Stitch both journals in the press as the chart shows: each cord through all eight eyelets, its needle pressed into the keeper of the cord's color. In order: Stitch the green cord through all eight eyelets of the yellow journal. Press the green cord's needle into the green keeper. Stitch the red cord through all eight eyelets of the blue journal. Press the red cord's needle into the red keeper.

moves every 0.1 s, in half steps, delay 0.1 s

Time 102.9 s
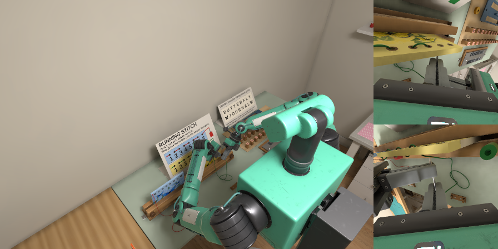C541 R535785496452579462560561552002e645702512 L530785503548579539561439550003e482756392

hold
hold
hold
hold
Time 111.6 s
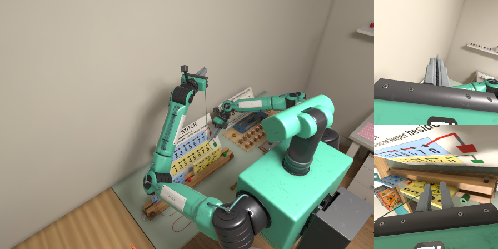C541 R522775532452579461561561550018e629703515 L510649513548498587587499452003e454715406

L507580505506520532500
L510580505508518530500
L510580505508518530500
L507582505506520532500
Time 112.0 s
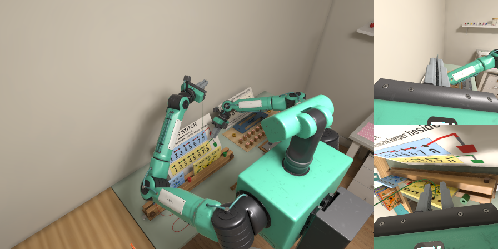C541 R522775532452579461561561550018e629703515 L511667515560506580577522440003e452719402

L505578503507520533500
L507580505507518533500
L507582505506518532500
L505580503508520530500
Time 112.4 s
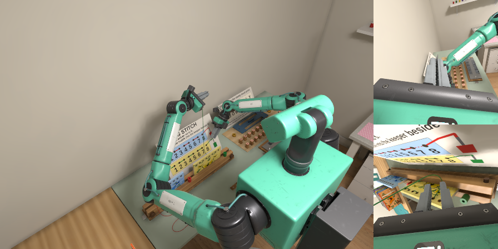C541 R522775532452579461561561550018e629703515 L513686517568518571560542432003e454723401

L506578500508520530500
L504580499506518532500
L504578499507518533500
L503580497509518532500e505500506
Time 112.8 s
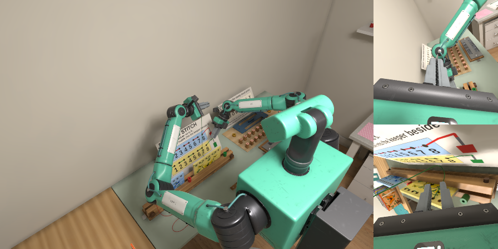C541 R522775532452579461561561550018e629703515 L514704518572531562537558427003e456726401

L503582497508518530500
L502580496506518532500
L502580496507518533500
L500580494507518533500
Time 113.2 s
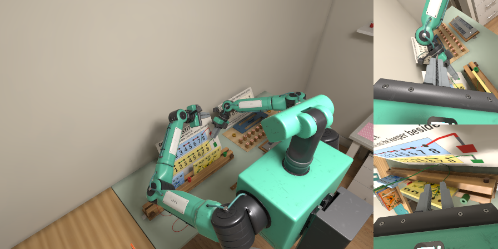C541 R522775532452579461561561550018e629703515 L515722518572545553512568428003e458727402

L502578490506520532500
L501578489506520532500
L501580489508518530500
L499578490508518530500e505502503
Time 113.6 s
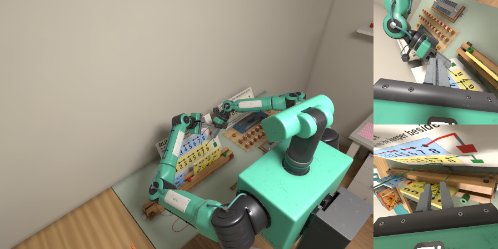C541 R522775532452579461561561550018e629703515 L515740517567559546483572432003e459728403

L499578490506518532500e505498506
L499576490506518532500
L502580490508518530500
R499500496 L509582495508516528500
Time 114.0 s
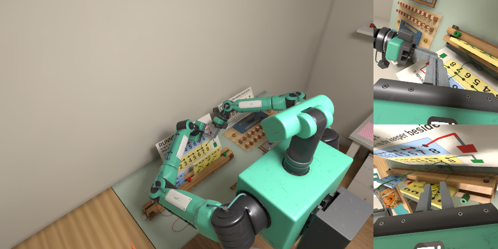C541 R522775532452579461561561550018e629703515 L515758515557571541458568440003e460729403

R496502493 L517584501505514524500
R493508492 L528578511503508516500
R492512491 L536570517502504509500
R492510491 L533552514
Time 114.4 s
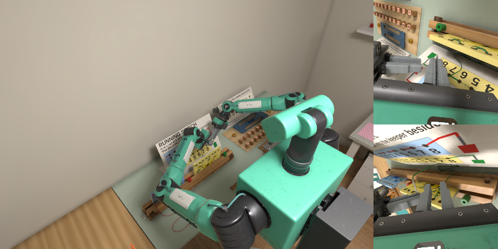C541 R521777532452579461561561550018e628703515 L519777517549579538441562449003e466733406

R495504491e486500502 L525532510
R498500494 L513514502
L503502497
hold
